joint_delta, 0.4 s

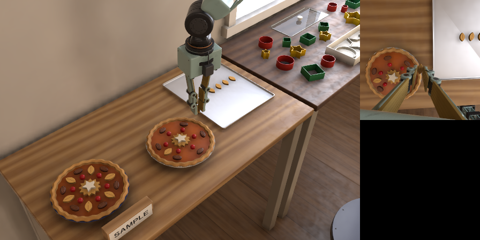R joints 53 47 92 -1 41 49, 540 -681 107, -1 -1 -100, -98 19 1, 19. Torso joints 155. Camera 1292 67 998, -49 -55 -67, -74 67 -1

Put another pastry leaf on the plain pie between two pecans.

R435506488516508600498
